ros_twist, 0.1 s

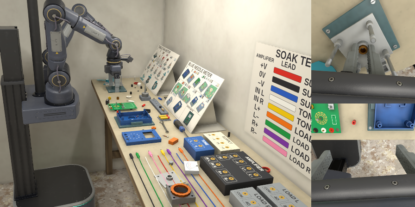R 321 -300 169, 0 0 -100, 0 -100 0, 110. L 461 169 66, 0 0 -100, -66 -75 0, 15. Base. Camera -88 -1841 646, 36 87 -34, 93 -38 3

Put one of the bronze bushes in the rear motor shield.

right_twist: {linear: {x: 0.000, y: 0.000, z: 0.000}, angular: {x: 0.00, y: 0.00, z: 0.00}}
right_gripper: {position: 0.110}
left_twist: {linear: {x: 0.000, y: 0.000, z: 0.000}, angular: {x: 0.00, y: 0.00, z: 0.00}}
left_gripper: {position: 0.030}
cmd_vel: {linear: {x: 0.000, y: 0.000}, angular: {z: 0.00}}
